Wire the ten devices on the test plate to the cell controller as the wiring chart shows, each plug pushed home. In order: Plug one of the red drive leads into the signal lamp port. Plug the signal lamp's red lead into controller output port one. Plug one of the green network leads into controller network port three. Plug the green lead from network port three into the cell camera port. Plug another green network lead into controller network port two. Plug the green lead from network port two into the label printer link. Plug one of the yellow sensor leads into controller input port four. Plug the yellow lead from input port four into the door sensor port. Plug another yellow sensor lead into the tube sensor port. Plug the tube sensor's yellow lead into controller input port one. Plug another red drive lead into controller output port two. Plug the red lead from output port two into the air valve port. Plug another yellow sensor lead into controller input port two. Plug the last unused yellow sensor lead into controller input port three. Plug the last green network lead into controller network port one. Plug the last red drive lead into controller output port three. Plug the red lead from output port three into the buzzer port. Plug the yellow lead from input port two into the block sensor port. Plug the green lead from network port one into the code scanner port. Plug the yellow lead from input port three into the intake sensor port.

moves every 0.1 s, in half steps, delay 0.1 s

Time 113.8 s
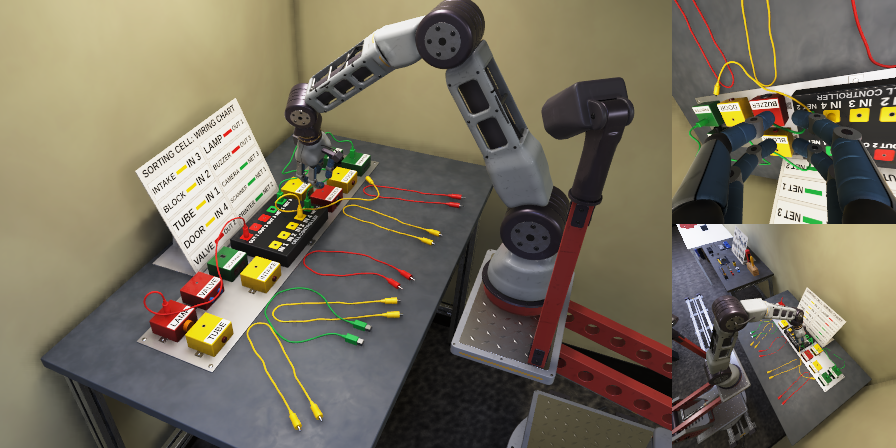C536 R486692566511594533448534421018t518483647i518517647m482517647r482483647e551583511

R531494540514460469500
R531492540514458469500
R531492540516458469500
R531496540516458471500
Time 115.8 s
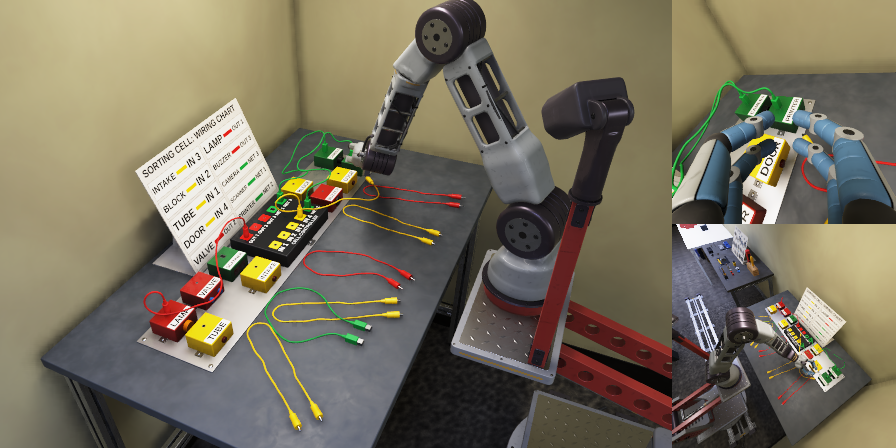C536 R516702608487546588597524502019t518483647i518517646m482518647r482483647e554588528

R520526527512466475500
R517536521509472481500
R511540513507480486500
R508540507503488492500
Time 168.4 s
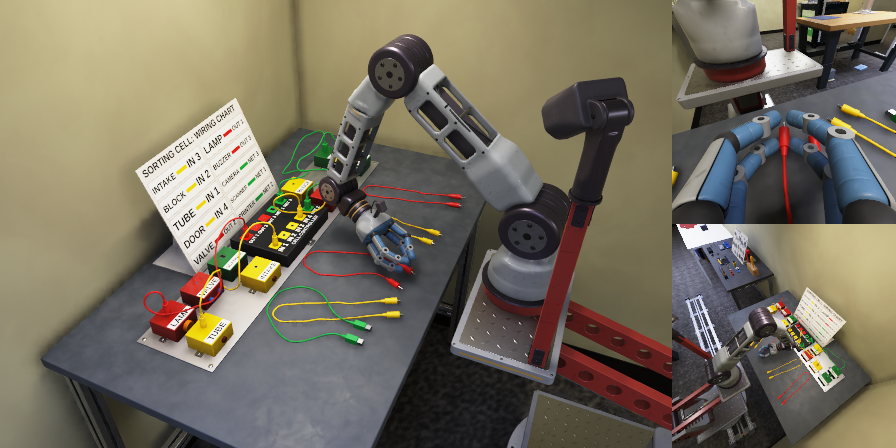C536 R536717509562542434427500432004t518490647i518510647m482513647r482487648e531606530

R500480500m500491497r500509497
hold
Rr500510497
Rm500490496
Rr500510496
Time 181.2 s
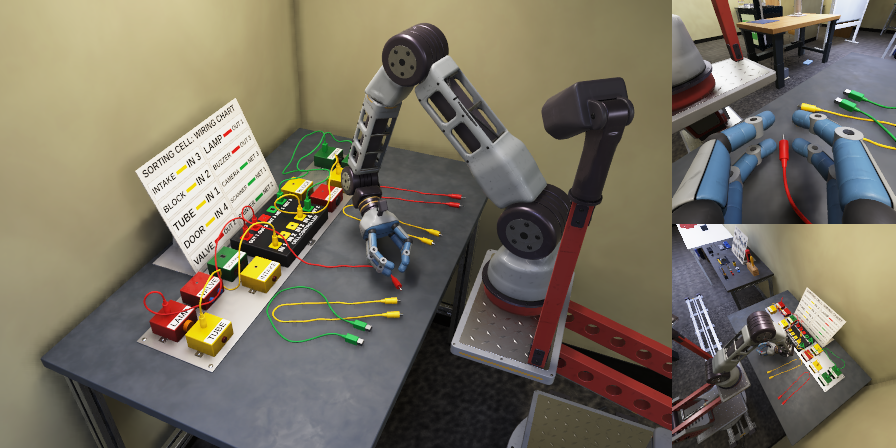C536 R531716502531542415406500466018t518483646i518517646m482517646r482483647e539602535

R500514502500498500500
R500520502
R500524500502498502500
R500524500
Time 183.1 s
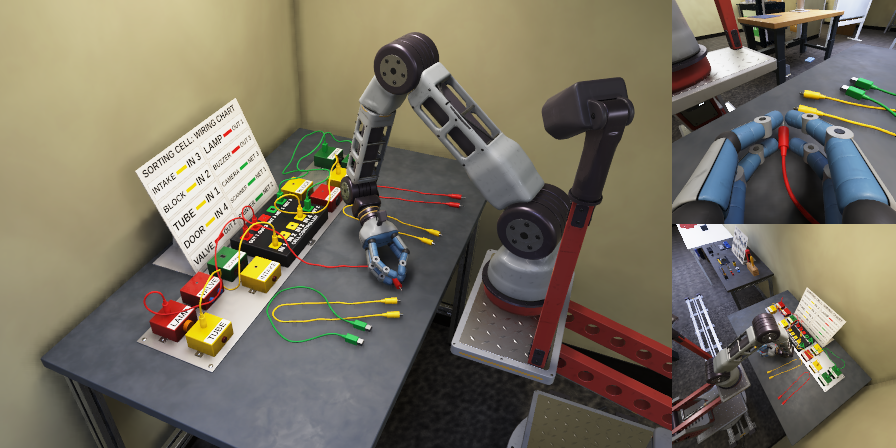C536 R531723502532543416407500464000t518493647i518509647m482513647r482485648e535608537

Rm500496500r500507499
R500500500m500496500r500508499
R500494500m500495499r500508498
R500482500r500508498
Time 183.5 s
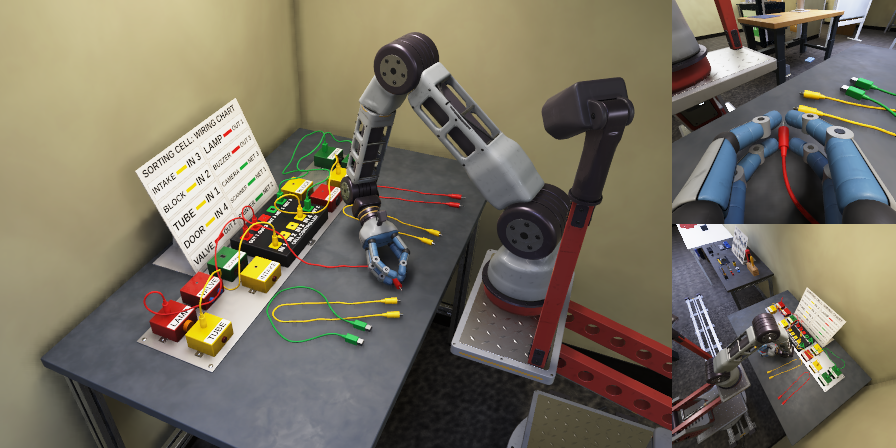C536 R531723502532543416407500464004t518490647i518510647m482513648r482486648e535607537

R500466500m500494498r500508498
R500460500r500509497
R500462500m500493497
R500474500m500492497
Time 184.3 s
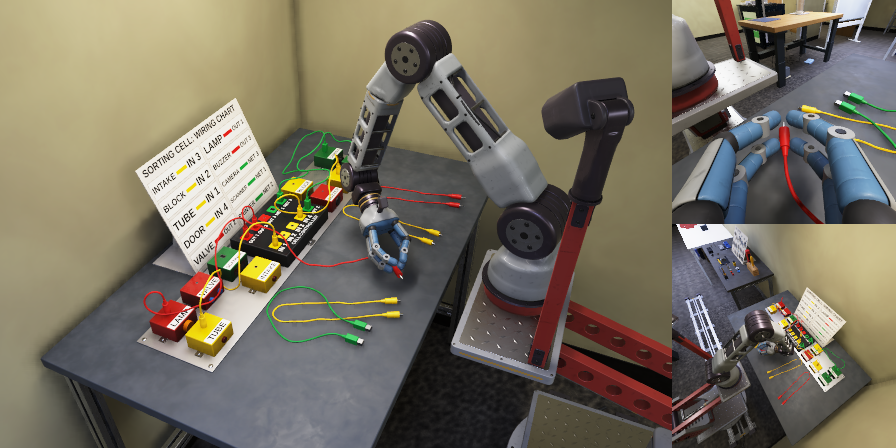C536 R531714502532543416407500464005t518490647i518510647m482513648r482488648e540600533

R494496498502500500500m500489496
R484488497506500502500r500511495
R466476494514498507500m500488495
R445462490521498511500
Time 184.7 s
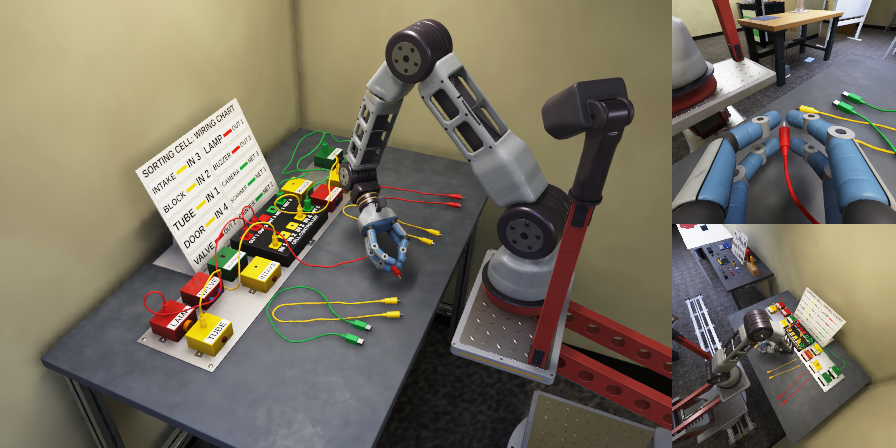C536 R529713502532545416407500464005t518490647i518510647m482513647r482488647e541599532

R427448487529496516500m500487495r500512495
R413440484535496518500m500487495
R407436482537498520500m500486495
R405436484537498520500r500513495
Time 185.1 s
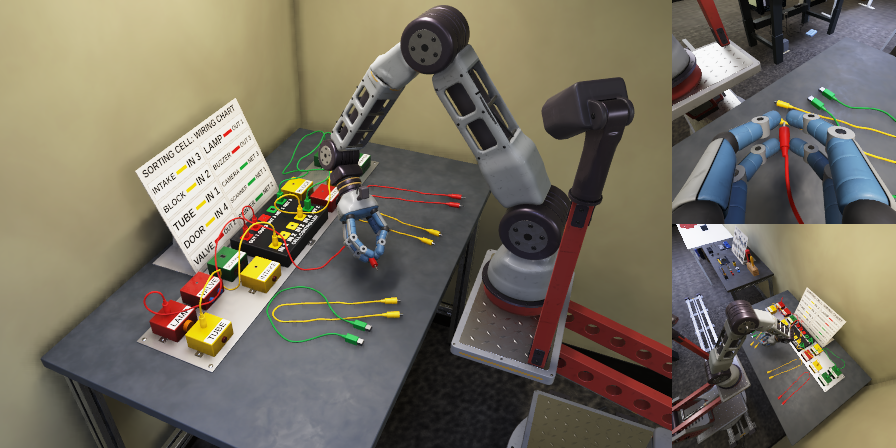C536 R514703500528564429408498461005t518490647i518510647m482513647r482488647e547588517

R405438484539496521500r500513494
R403444482539496521500m500485494r500514494
R401454481537498520500
R397468483537498520500m500484494
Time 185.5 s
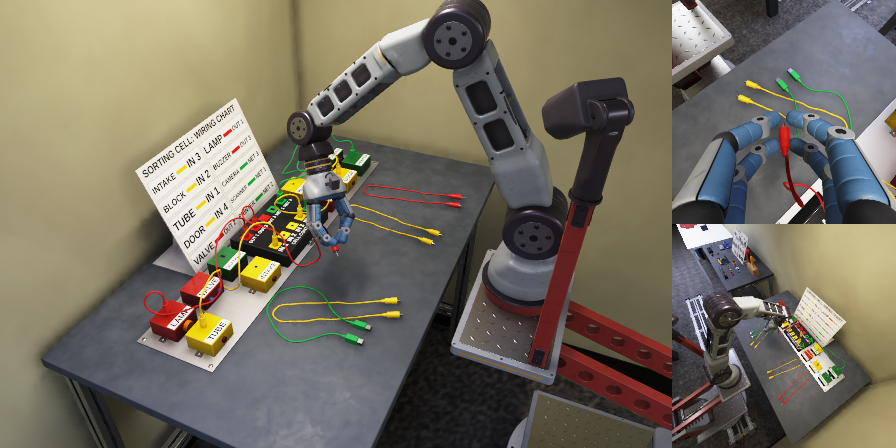C536 R493690497519586452410496457005t518490647i518510647m482513647r482488647e553581503

R393484483537496522500m500484493r500515494
R389498483537496522500
R385504482539496521500m500483493
R385508482539496521500r500516493
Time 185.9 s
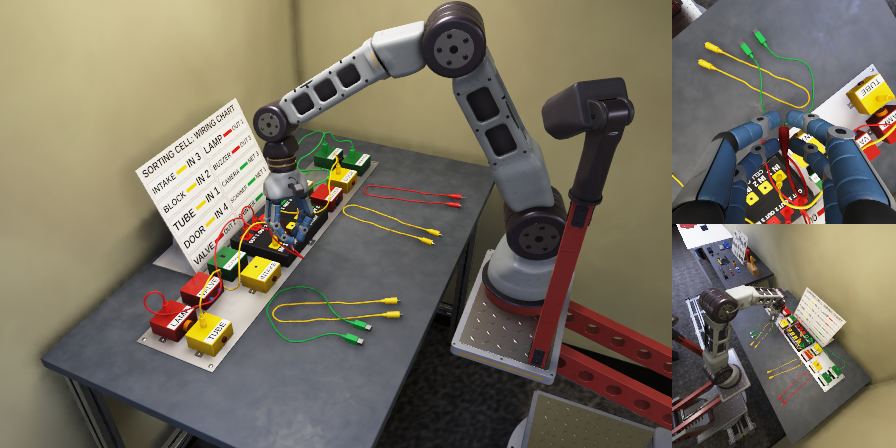C536 R469686494505597478412494454005t518490647i518510647m482513647r482488647e549582495

R385510482539496523500
R385510484539496523500m500482492
R385510484539496521500r500517493
R387514485537496520500
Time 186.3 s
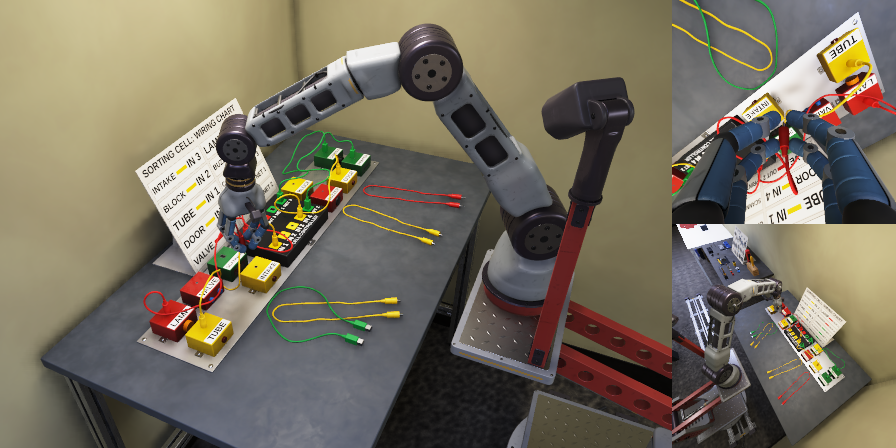C536 R443687491490599507414495450005t518490647i518510647m482512647r482488647e537590487

R401524487533496520500m500481492r500517492
R422536491527498516500r500518492
R450546495519498509500m500481491
R474552498512498505500m500480491
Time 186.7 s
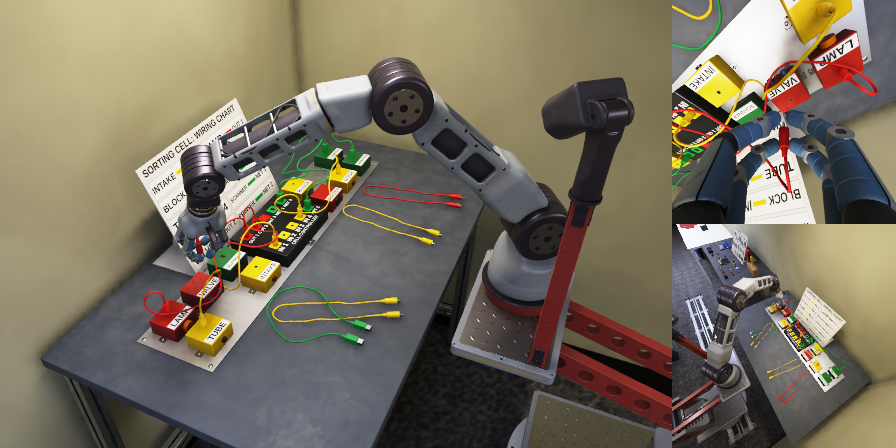C536 R421691488478593529415496447005t518490647i518510647m482512647r482488647e524602479

R490548503r500519492
R498534502r500519491
R502518500500500502500m500479490
R502508500r500520491
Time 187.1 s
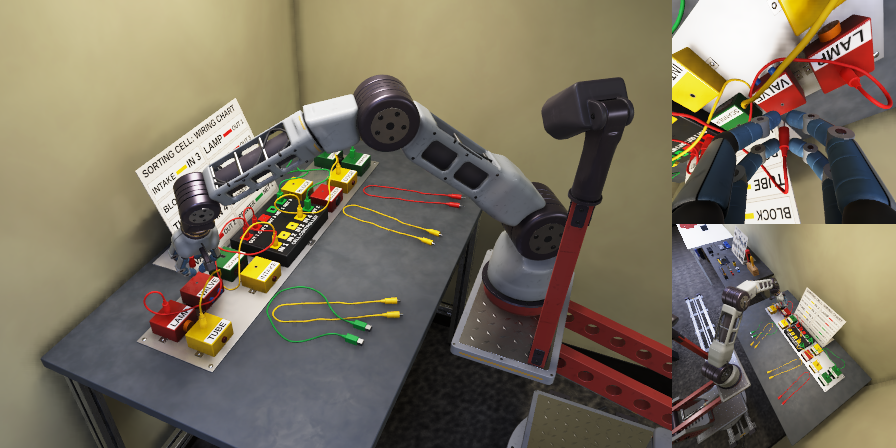C536 R418700488475591534416497446005t518490647i518510647m482512647r482488647e519607478

hold
hold
Rm500478490r500521490
R500506500
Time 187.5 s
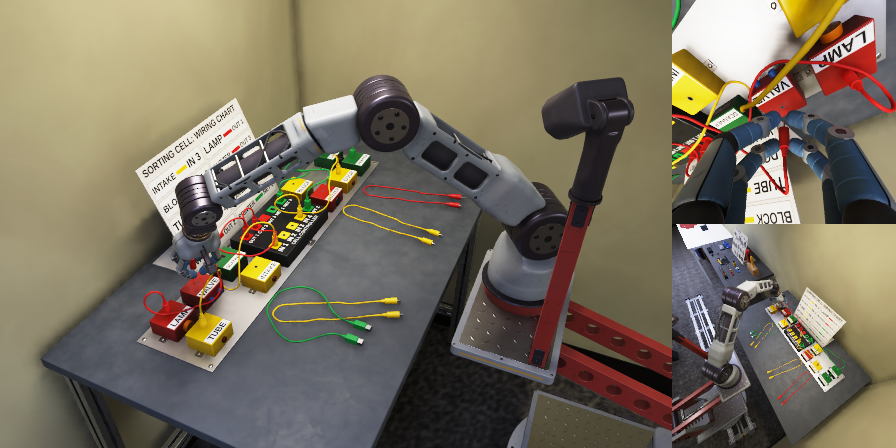C536 R418701488475591534416497446005t518490647i518510647m482512647r482488647e519607478

R500514502502500498500m500478489
R500524502m500477489
R498532502502500498500r500522490
R500532502
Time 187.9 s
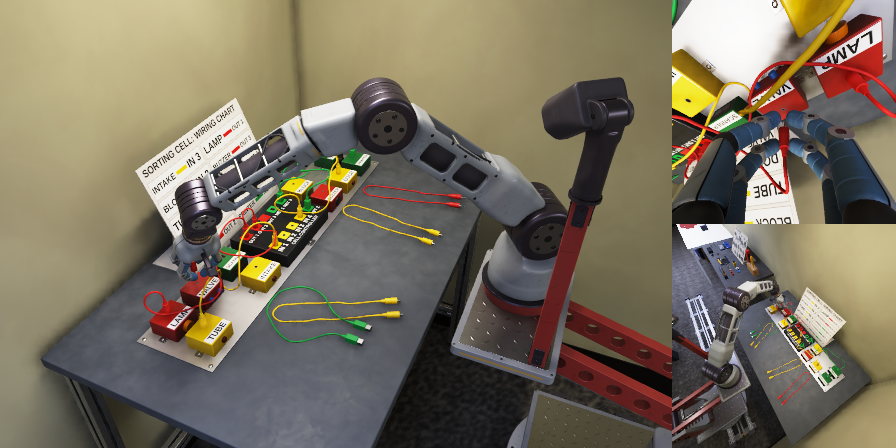C536 R418704489476591535416498446005t518490647i518510647m482512647r482488647e518609477

R500524500r500522489
R500516500m500476488r500523489
R500516500
R500512500
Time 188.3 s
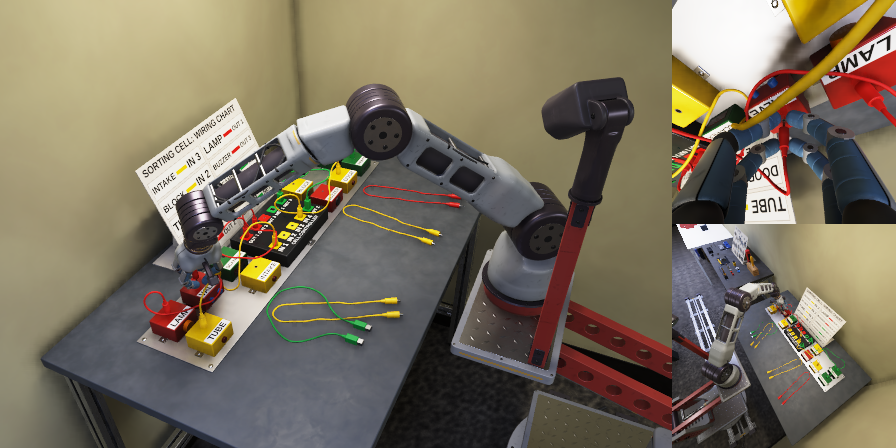C536 R418710489476590535416499446005t518490647i518510647m482512647r482488647e516611477

R500508500
R500508500m500476488r500524488
Rm500475488
hold
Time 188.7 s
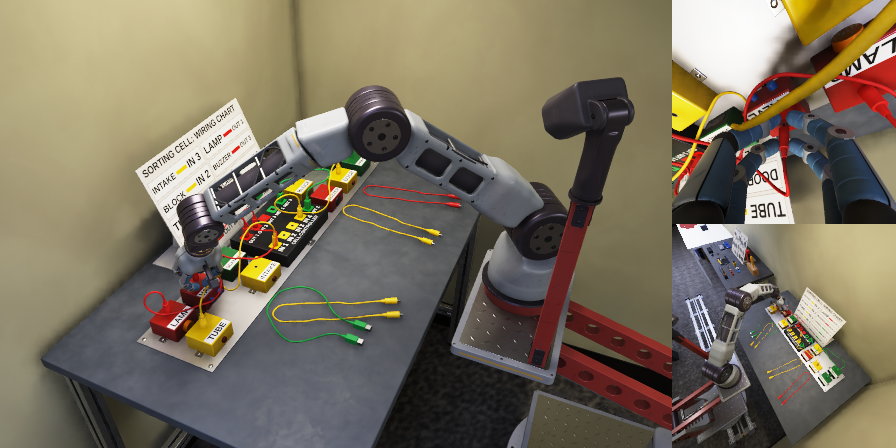C536 R417711489476590535416499446005t518490647i518510647m482512647r482488647e516612477

Rr500525488
hold
R502504500492500495500m500475487
R502502502483500487500m500474487
R500502504475500482500r500526487
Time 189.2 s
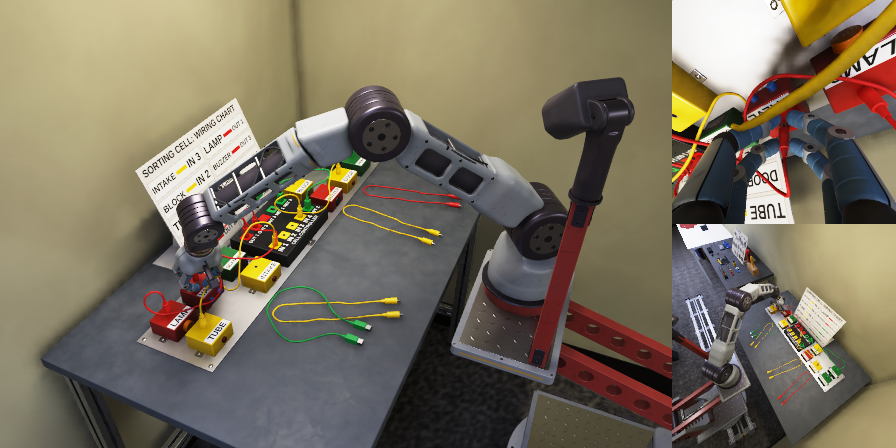C536 R418711488477591534416498446005t518490647i518510647m482512647r482488647e516612477

R500504504473500482500
R500508502479500487500
R500514500m500473487
R502518498r500527487
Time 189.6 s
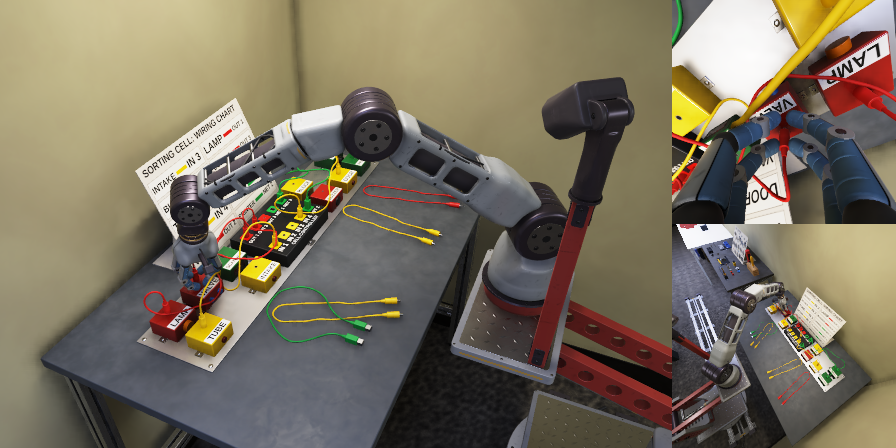C536 R418711489487597518416499446005t518490647i518510647m482512647r482488647e513615483

R504522500
R504526500r500527487
R502526500m500472486
hold
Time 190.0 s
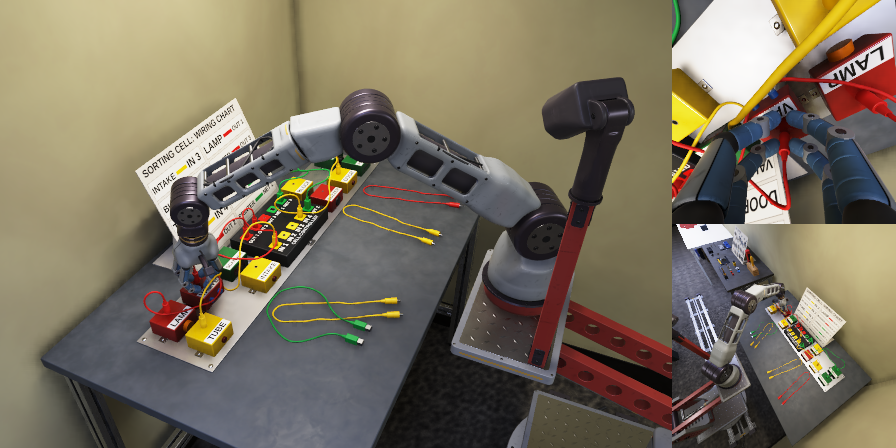C536 R418714488487598517416499446005t518490647i518510647m482512647r482488647e512616483

Rr500527486
Rr500527486
Rr500528486
Rm500471485
R500508502
R500502502
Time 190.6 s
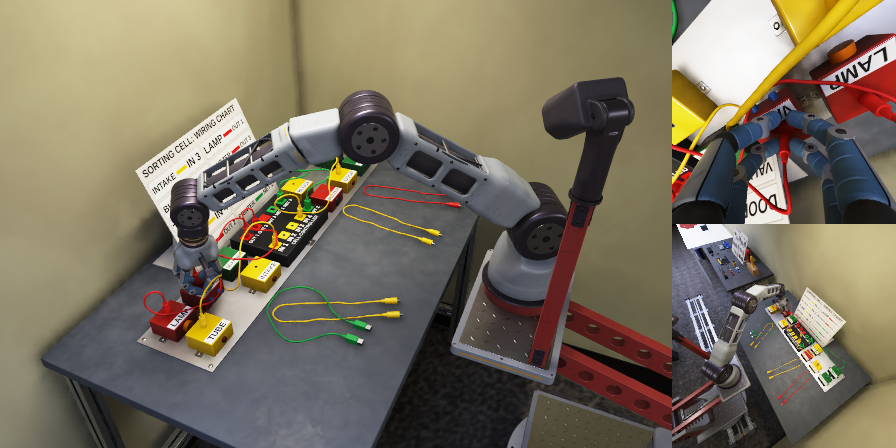C536 R418714488488598517416499446005t518490646i518510646m482512647r482488647e512616483

R500500502t500503500i500497500m500490496r500509497
Rt500505500i500495500m500496499r500503499
Rm500498499r500502499
R500502502t500505500i500495500r500502499
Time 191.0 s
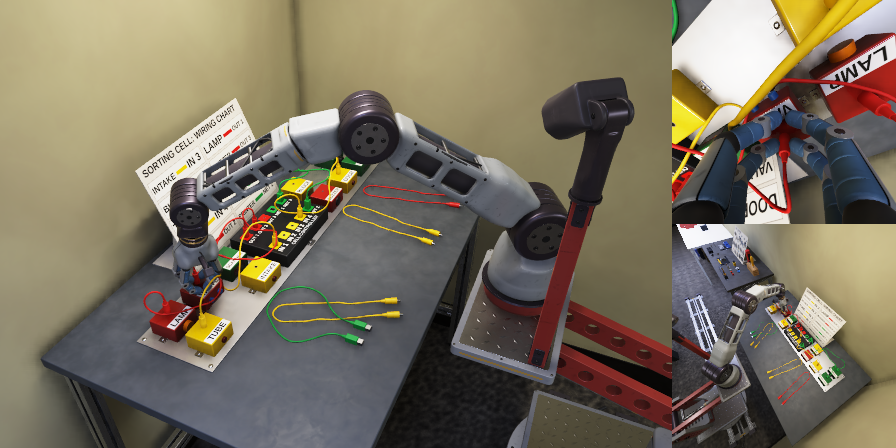C536 R418714488488598517416499446001t518492646i518509647m482513647r482488647e512616483

Rt500494500i500505500m500499499r500501499
Rt500490500i500509500m500502499r500497499
Rt500487499i500513499m500506498r500493499
Rt500491500m500506499r500492499
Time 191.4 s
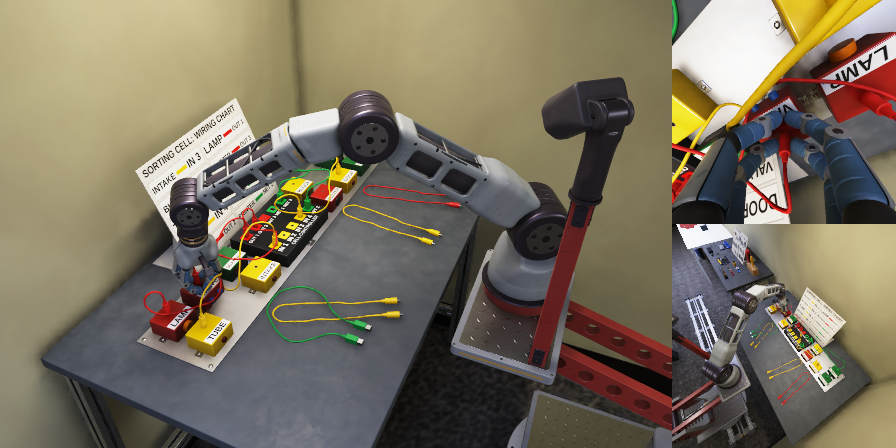C536 R418714489488598517416499446005t518489647i518510647m482515647r482486647e512616483

Ri500508500r500495500
Rt500497500i500503500
Rm500500501
Ri500499500
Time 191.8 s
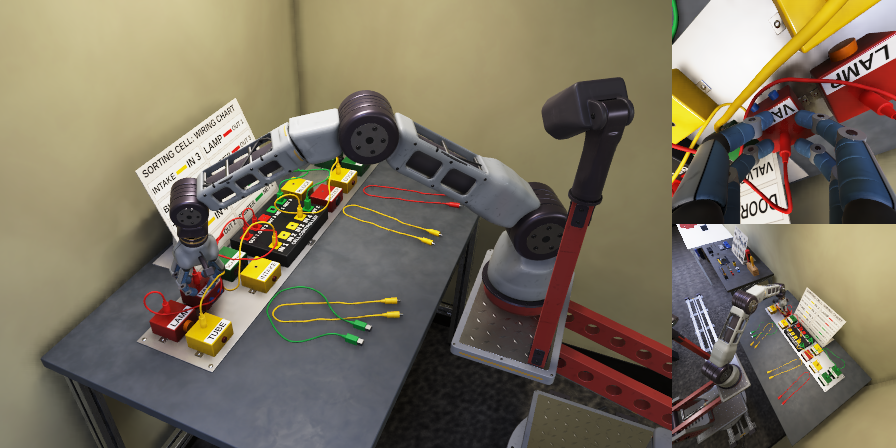C536 R418714489488598517416499446024t518480646i518520646m482520646r482480646e512616483

hold
Rt500505499i500493498m500494498r500506498
Rt500509497i500488496m500489495r500512496
R500496500t500510497i500487496m500487495r500513496
R500492500t500497502i500505502m500504502r500496502
R498484500t500493503m500507503r500492503
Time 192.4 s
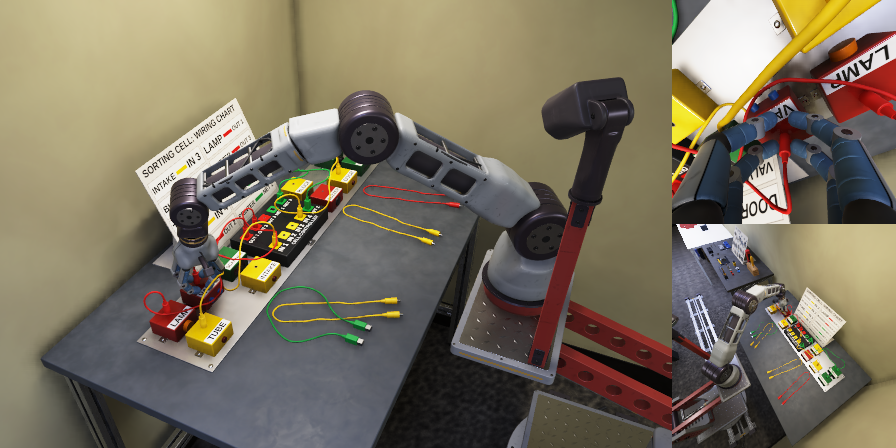C536 R418714489488598517416499446007t518487644i518511643m482514644r482487644e512616483

R498476502i500510503m500508503r500491503
R500482500m500504501r500496501
Rm500500499r500499500
R500500500m500499499r500501500
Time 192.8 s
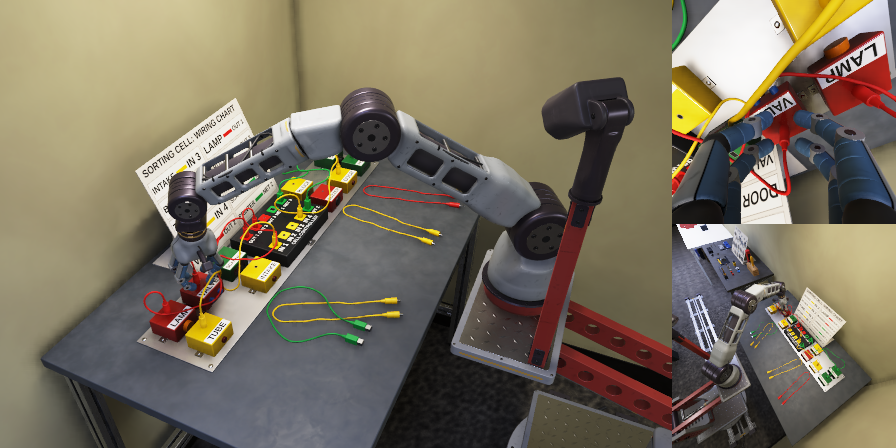C536 R418710489488598517416499446022t518481647i518519646m482521647r482479647e513615483

hold
R500498500r500501500
R500496500
R498494500
R498494502
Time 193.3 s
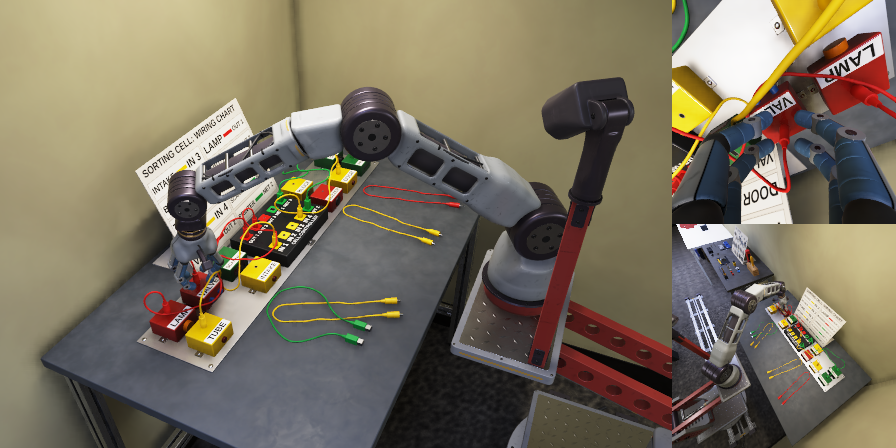C536 R418710489488598517416499446023t518480647i518520647m482520646r482480647e513615483

R500496502
hold
Rt500503500i500498500m500499500r500503500
Rt500506500i500495500m500495500r500506500
hold
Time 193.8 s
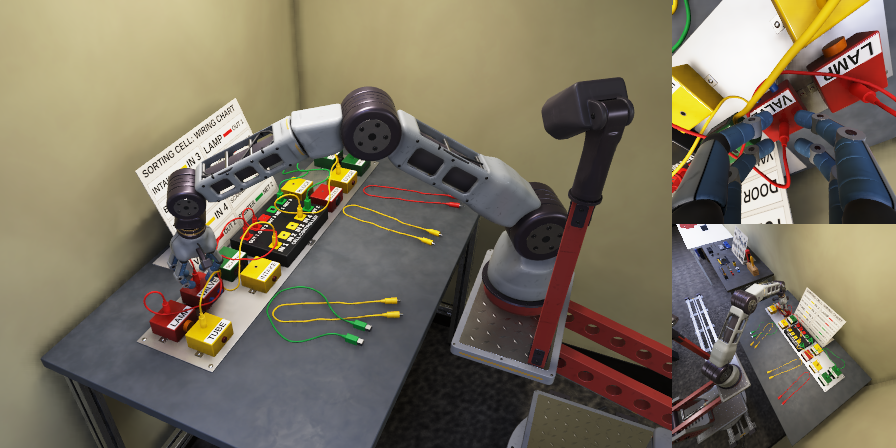C536 R417709489488598517416499446022t518481647i518519646m482520646r482481647e513615483

Rt500506500i500495500m500495500r500506500
Rt500506500i500495500m500495500r500506500
Rt500506500i500495500m500495500r500506500
Rt500506500i500495500m500495500r500506500
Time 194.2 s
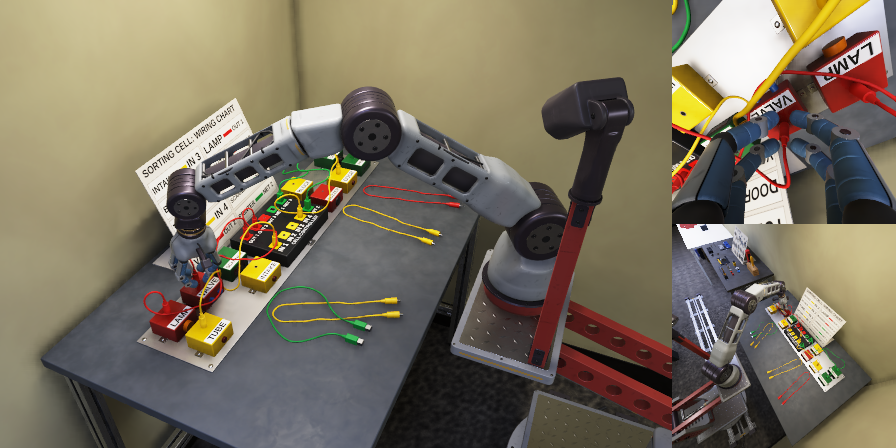C536 R417709489488598517416499446009t518488647i518514647m482514647r482487647e513615483

Rt500506500i500495500m500495500r500506500
Rt500498500i500499500m500499500r500499499
Ri500501500
R500500500
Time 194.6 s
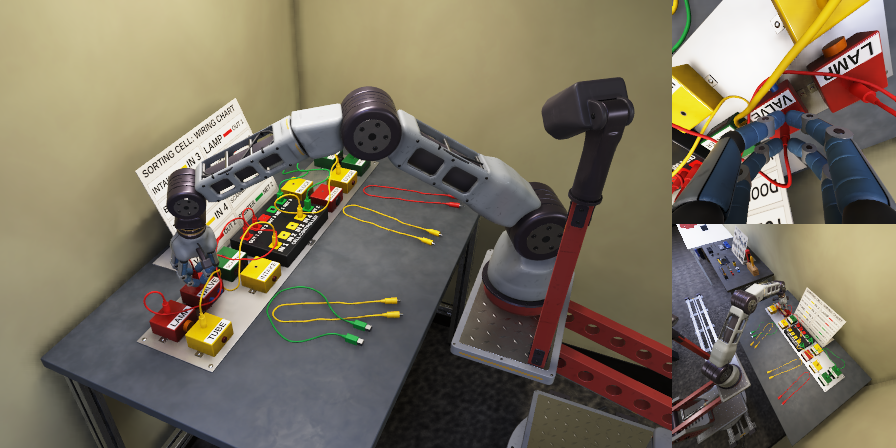C536 R417709489488598517416499446000t518494647i518509647m482511647r482491648e513615483

Rm500499499
hold
R500502500
R500504500m500499500
R500506500
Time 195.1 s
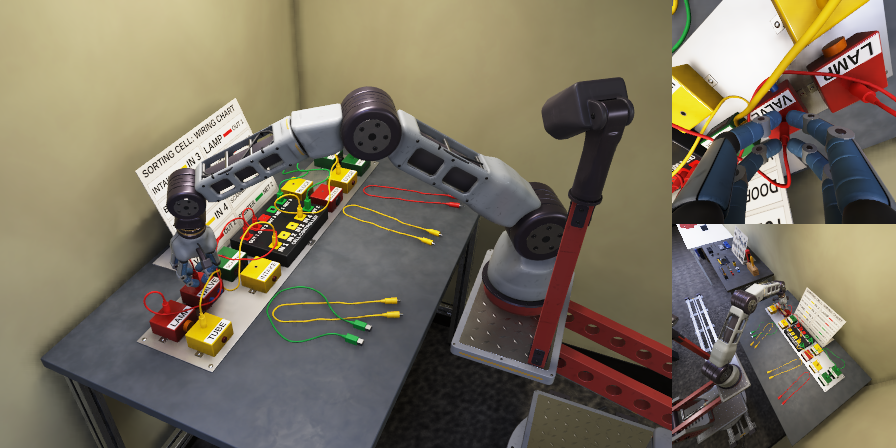C536 R417709489488598517416499446004t518490647i518510647m482511646r482489646e513615483

R500508500m500499500
R500510498
R500512498
R502516498m500499500
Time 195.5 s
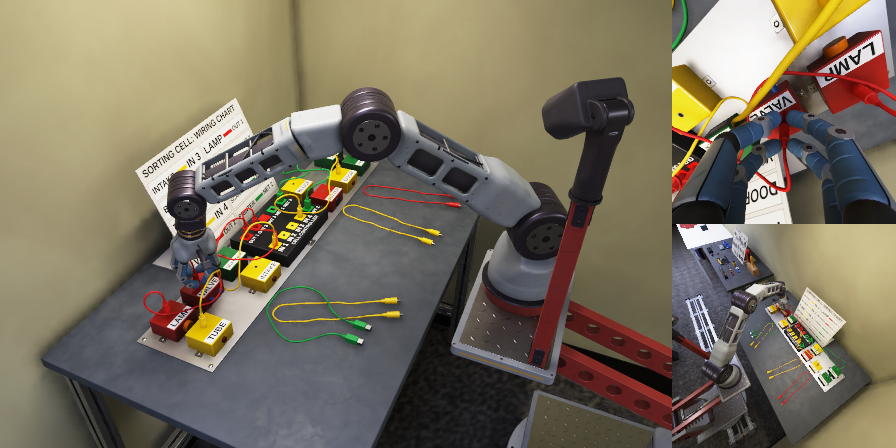C536 R417710489488598517416499446004t518490647i518510647m482510646r482489646e513615483

R502518498r500501501
R502520498
R502522498
R502524498
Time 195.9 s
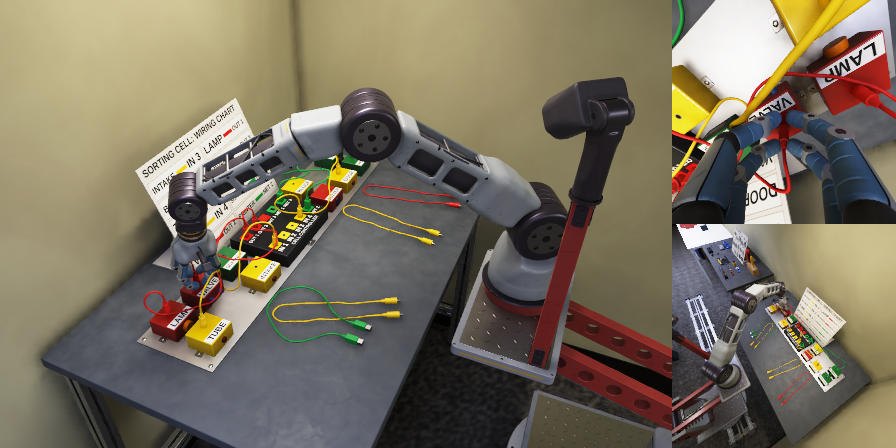C536 R417711489487598517416498446004t518490647i518510647m482510646r482489646e513615483

R502524498m500500501
Rr500502501
R502524498m500500502
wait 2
R502512498
R502502500t500503500i500498500m500501501r500500501
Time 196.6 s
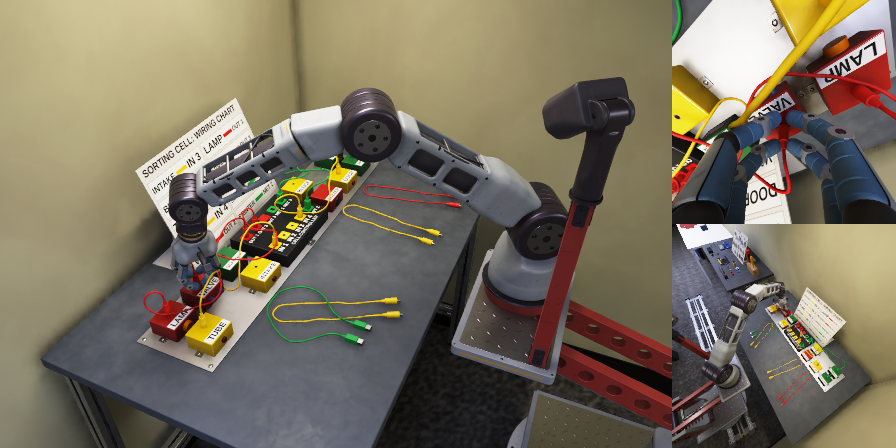C536 R417711489487597518416498446004t518490647i518510647m482510646r482489646e513615483

R502502500t500506500i500495500
Rt500498500i500501500m500501500
Rt500493500i500506500m500505500r500496500
Rt500488499i500510499m500509499r500491499
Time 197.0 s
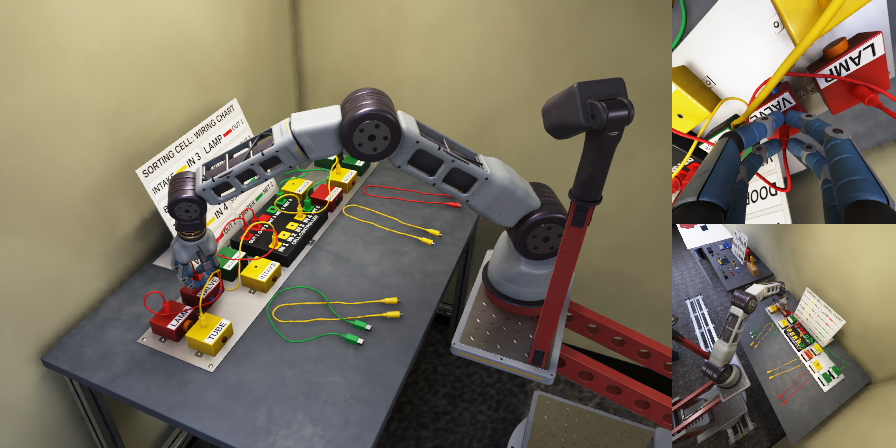C536 R417710489488598517416499446000t518493647i518508647m482511647r482489647e513615483

Rt500490499i500510500m500512499r500489499
Rt500494500m500508500
Rm500503500r500497500
Ri500501500m500499500
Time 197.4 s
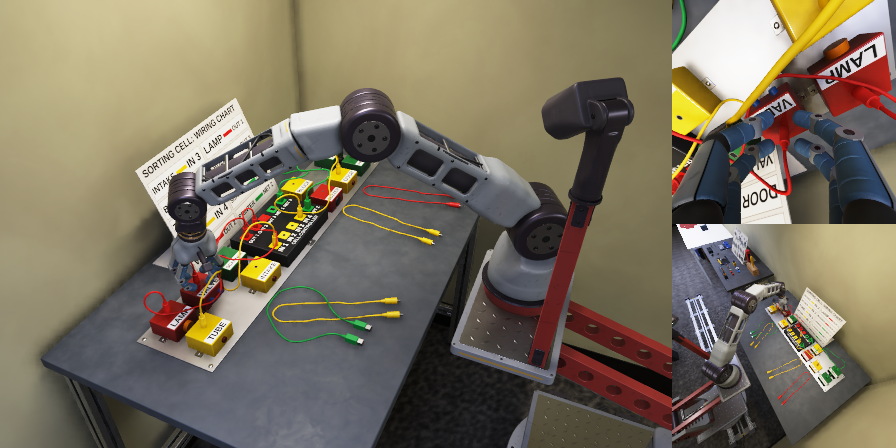C536 R417711489488598517416499446021t518481646i518518647m482521646r482480646e513615483

Rm500498500r500502501
hold
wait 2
R500490500
R500480500
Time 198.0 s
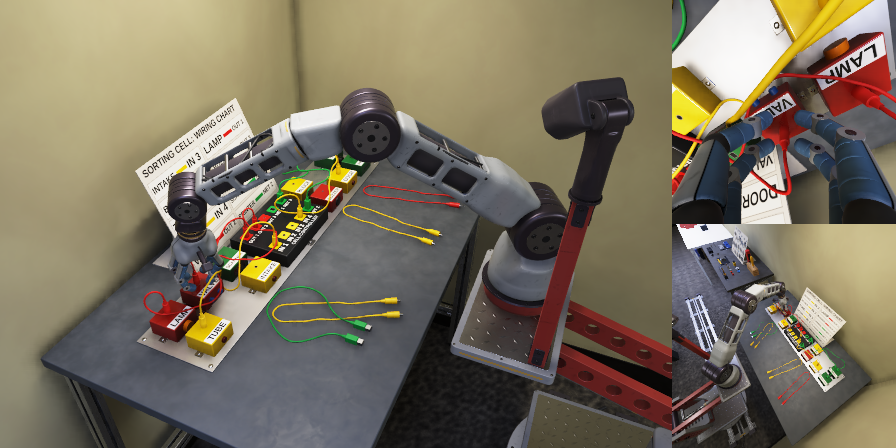C536 R417711489488598517416499446023t518480647i518519647m482520646r482481647e513615483

R500460500
R502446500
R510436505498500498500
R523438510494498494500
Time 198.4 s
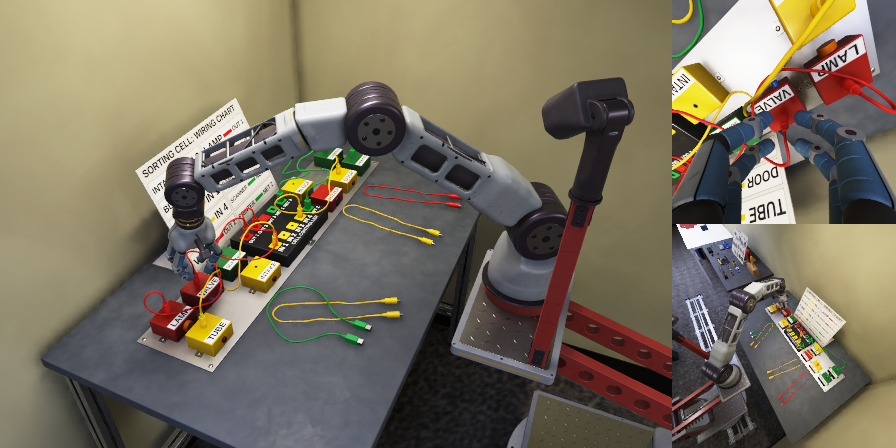C536 R418701489488598516416499446023t518480647i518519647m482520646r482481647e515612483

R549448519491496489500
R570466529487496487500t500502500i500498500m500499500r500502500
R590480536481494483500t500503499i500497499m500498500r500504499
R602490541477494478500t500507498i500491498m500492498r500510497
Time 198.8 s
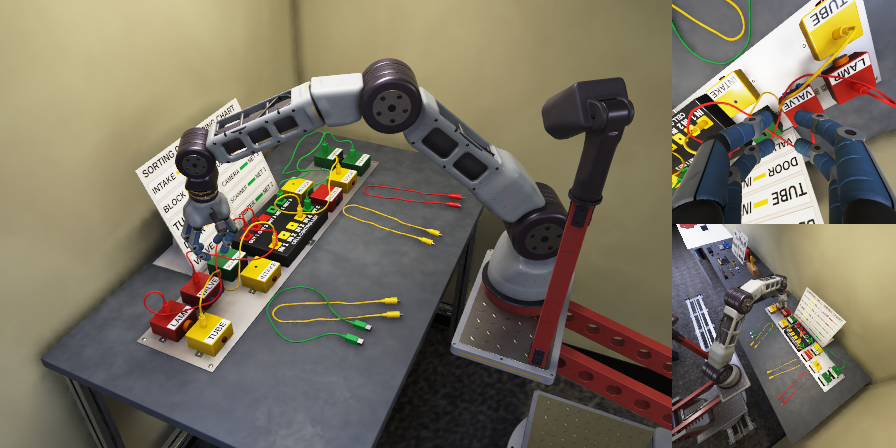C536 R430691493495600508417501444021t518481647i518519647m482519646r482481647e522603487

R607492543477494476500t500501500i500499500m500501500r500501500
R607494543477492476500m500500501
R607494543477492478500t500497501
R605496543477492478500
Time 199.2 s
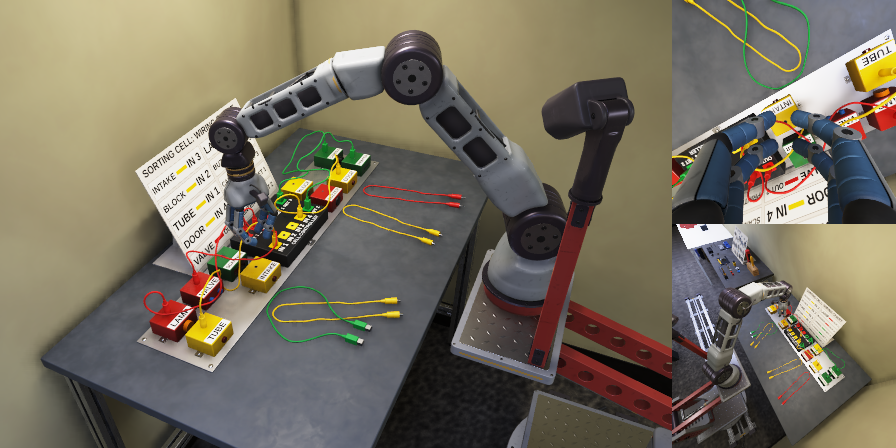C536 R454690502511599491421504439016t518484646i518516646m482518646r482484646e533593495

R605496543479492477500
R605500543479494477500r500499500
R605506543477494476500
R603514545477492476500
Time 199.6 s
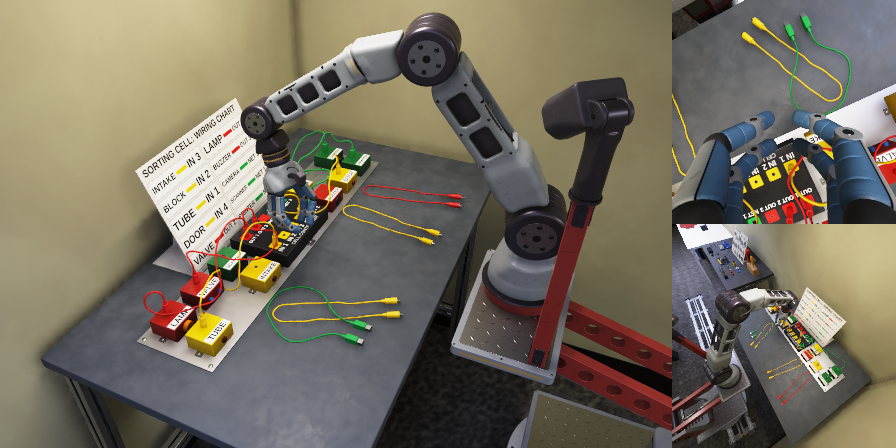C536 R478689511527593477425505434018t518482647i518517646m482518647r482483647e541588503

R603522543477492476500
R603526543477492476500
R601528543479492477500
R601528543479492477500
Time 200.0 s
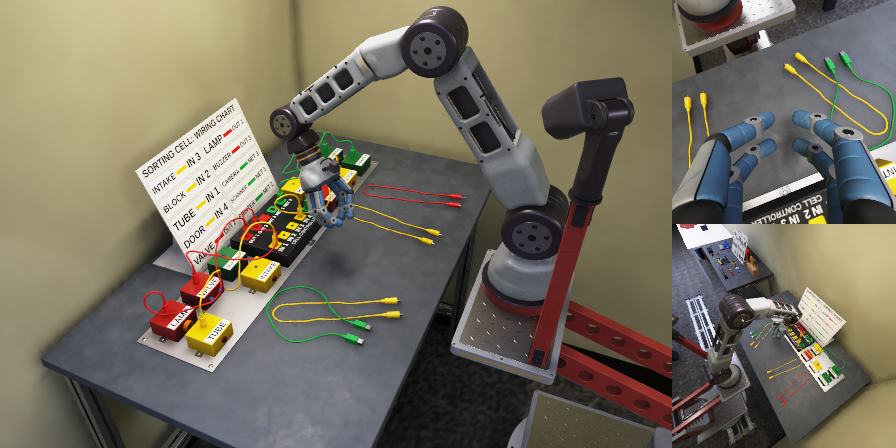C536 R501693520543582463430505429018t518482647i518517646m482518647r482483647e544587511

R601528543477492476500
R601530543477492478500
R601530543479492479500
R601528543479492479500
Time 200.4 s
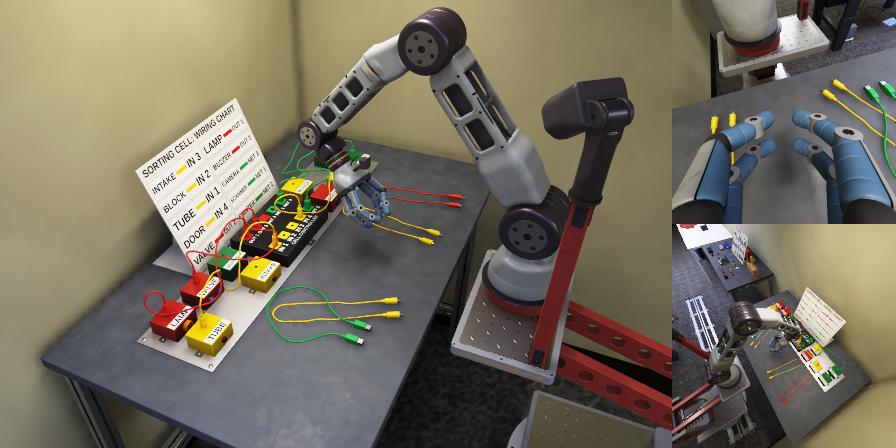C536 R524699528557567453434503425018t518482647i518517646m482518647r482483647e545591521

R599530543479492479500
R596532540479490479500
R582538533483492481500
R564542526487494485500
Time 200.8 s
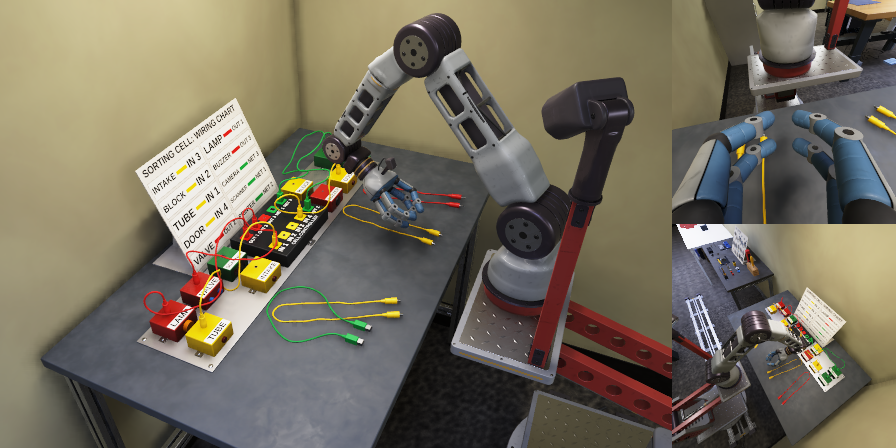C536 R545705537569550447439500421018t518482647i518517646m482517647r482483647e544597533

R541544519493496491500
R521540509496496496500
R508530505
R502520502
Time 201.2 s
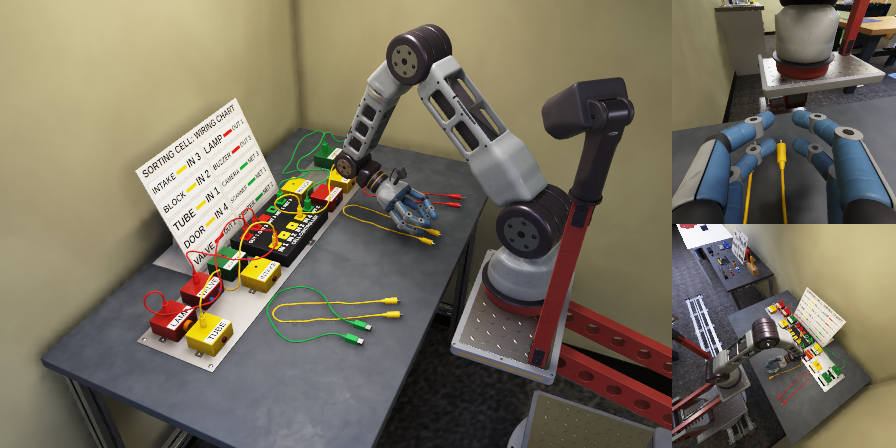C536 R553714540573542446441499419018t518482647i518517646m482517647r482483647e542605542

R500510500
hold
hold
hold
R500506502500498498500
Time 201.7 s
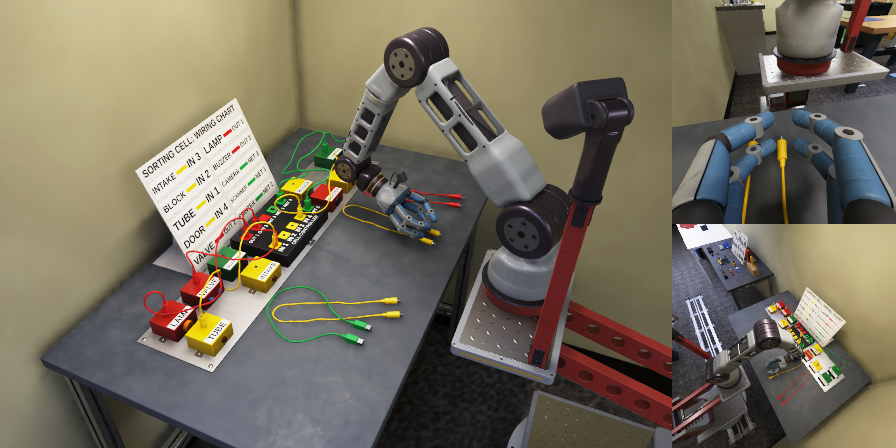C536 R553716540573543447441500419018t518482647i518517646m482517647r482483647e541607543

R500514504500496498500
R500520504500494500500
R502522502500496500500
R502524502
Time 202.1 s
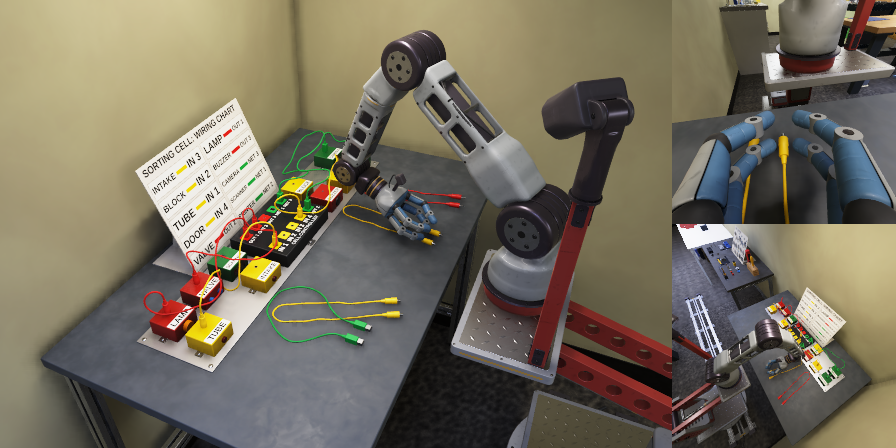C536 R553718541575542449444500417018t518482647i518517646m482517647r482483647e539609544

R500522502
R500518500
R500512500
hold
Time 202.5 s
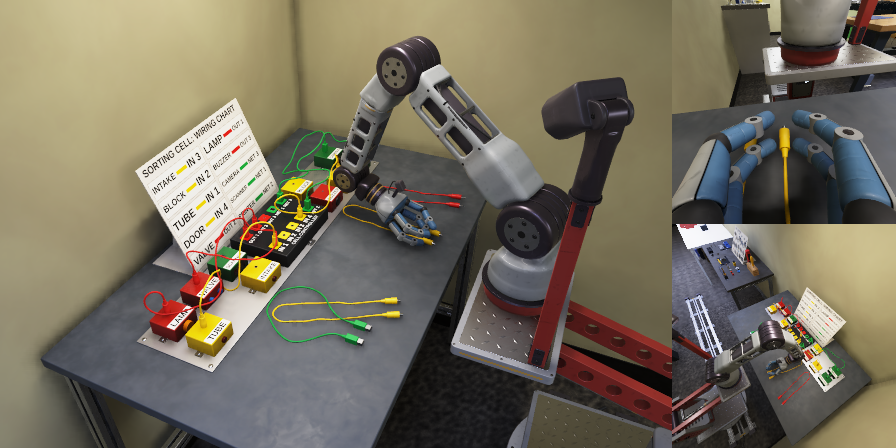C536 R553723541575542449444500417018t518482647i518517646m482517647r482483647e537612546

R500502500
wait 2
Rm500500499
R498502500t500502500i500499500m500497499r500502500
Rt500505500i500496500m500494500r500505500
Rt500505500m500496500
Rt500505500i500496500m500496500r500506499
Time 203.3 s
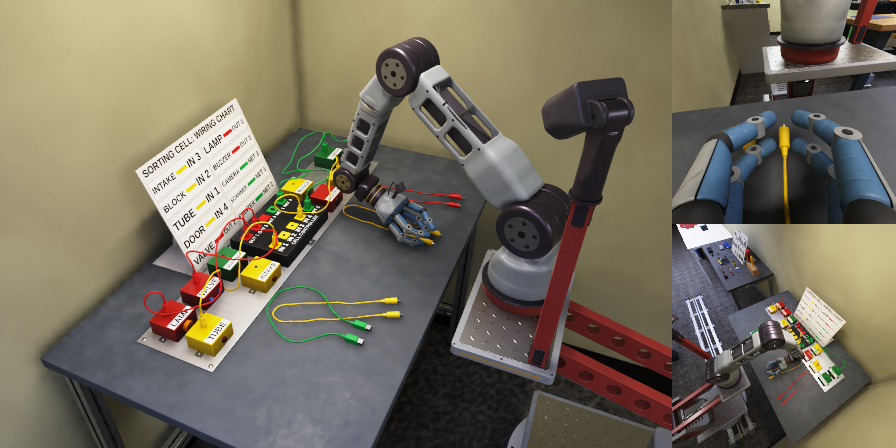C536 R553724541575542449444500417014t518486647i518515646m482514647r482483647e537613546

Rt500505500i500495500m500495500r500507499
Rt500505500m500495500r500507499
Rt500505500i500495500m500500499r500502499
R500502498500498500500t500505500i500495500m500500499
